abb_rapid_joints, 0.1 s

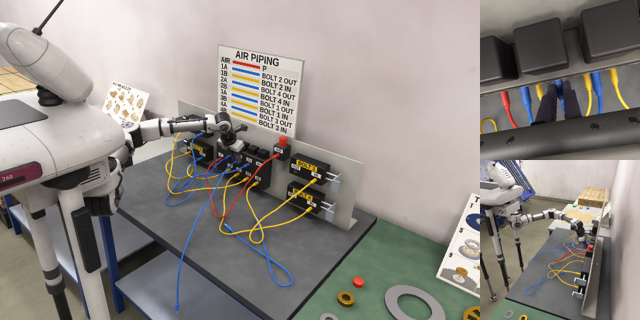R joints -47 96 86 86 -80 -75 -41, 902 34 998, 42 0 -91, -1 -100 0, 12. Torso joints 649. Base. Camera -150 -853 1705, 69 57 -46, 65 -76 4
MoveAbsJ [-46.9,96.4,86.4,86.3,-80.0,-74.9,-41.0], vmax, fine, tool0;
g_MoveTo 11.7;
Set_torso [649.1];
Set_base [0.0,0.0,0.0];

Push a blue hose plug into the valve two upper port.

MoveAbsJ [-47.0,96.5,86.3,86.4,-80.2,-75.2,-41.0], vmax, fine, tool0;
g_MoveTo 22.7;
